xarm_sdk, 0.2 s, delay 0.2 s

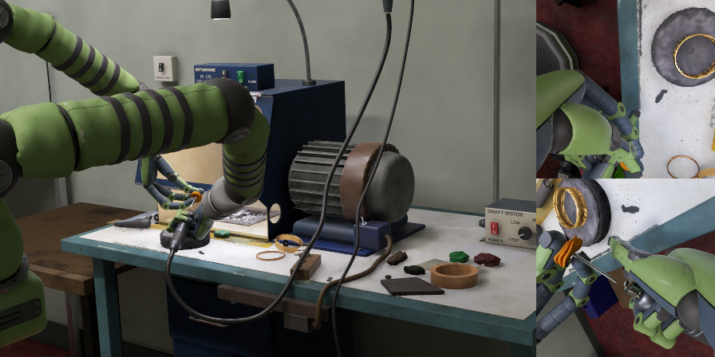R 694 78 108, -35 94 -1, 40 14 -90, 0, tips 73 112 91, 22 34 57, 5 35 55. L 793 52 144, 35 -75 -56, 41 -42 81, 3, tips 15 -29 147, 23 -41 143, 6 -53 143. Camera -623 -1242 565, 78 60 -20, 60 -80 -4
right.set_servo_cartesian([694.5, 77.6, 107.8, -90.4, -25.4, 20.6])
right.set_gripper_position(0)
right.move_thumb(72.8, 112.5, 90.9)
right.move_index(22.1, 33.9, 57.1)
right.move_middle(5.2, 35.4, 54.8)
left.set_servo_cartesian([792.7, 52.1, 143.9, 124.8, 9.4, 31.3])
left.set_gripper_position(21)
left.move_thumb(14.9, -29.2, 146.6)
left.move_index(23.2, -41.5, 142.9)
left.move_middle(5.8, -52.7, 143.3)

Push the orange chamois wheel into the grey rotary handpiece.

right.set_servo_cartesian([693.0, 75.6, 125.8, -74.0, -25.7, 15.3])
right.move_thumb(73.4, 112.0, 91.2)
right.move_index(22.4, 41.6, 56.2)
right.move_middle(5.2, 37.1, 53.4)
left.set_servo_cartesian([792.7, 52.0, 143.8, 124.8, 9.4, 31.3])
left.set_gripper_position(2)
left.move_thumb(15.0, -31.4, 146.6)
left.move_index(22.7, -40.1, 142.2)
left.move_middle(5.8, -51.9, 142.8)
